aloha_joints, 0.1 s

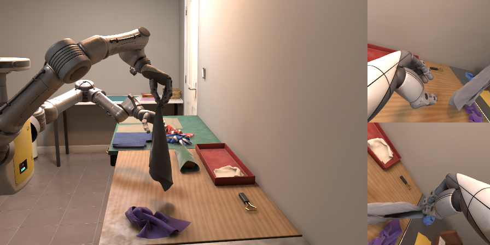R joints 131 41 -95 70 -93 94 -141, 653 -83 378, 0 -49 -87, 100 -1 0, 0, tips 18 47 135, 26 53 135, 9 53 136, -11 52 132. L joints 87 84 -90 124 55 -8 116, 635 144 223, -1 -88 -47, -100 1 0, 35, tips 14 -25 134, 25 -76 135, 7 -76 135, -11 -76 132. Torso joints 556. Base. Camera 577 -1319 571, 13 97 -21, 99 -13 1
[1.517, 1.460, -1.574, 2.162, 0.953, -0.145, 2.029, 0.33, 0.014, -0.025, 0.134, 0.025, -0.076, 0.135, 0.007, -0.076, 0.135, -0.011, -0.076, 0.132, 2.278, 0.714, -1.656, 1.216, -1.623, 1.649, -2.464, 0.00, 0.018, 0.047, 0.135, 0.026, 0.053, 0.135, 0.009, 0.053, 0.136, -0.011, 0.052, 0.132, 0.556, 0.000, 0.000, 0.000]

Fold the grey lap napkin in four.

[1.516, 1.461, -1.573, 2.162, 0.952, -0.144, 2.029, 0.34, 0.014, -0.025, 0.134, 0.025, -0.076, 0.136, 0.007, -0.076, 0.135, -0.011, -0.076, 0.132, 2.278, 0.713, -1.656, 1.215, -1.623, 1.649, -2.465, 0.00, 0.022, 0.079, 0.119, 0.020, 0.035, 0.126, 0.006, 0.041, 0.130, -0.011, 0.052, 0.132, 0.556, 0.000, 0.000, 0.000]
